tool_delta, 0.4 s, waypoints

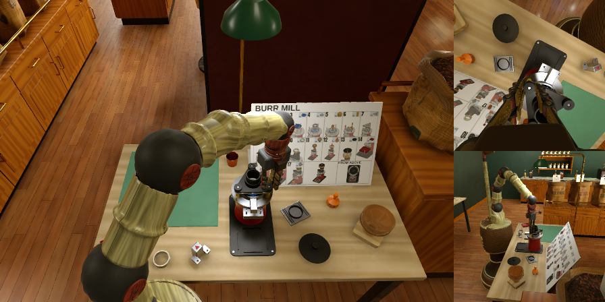R 135 851 606, -1 100 -1, -88 -1 -47, 26. Base. Camera 1084, -1 75 67, 100 1 0

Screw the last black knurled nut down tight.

R501500500500500513486 B500500500
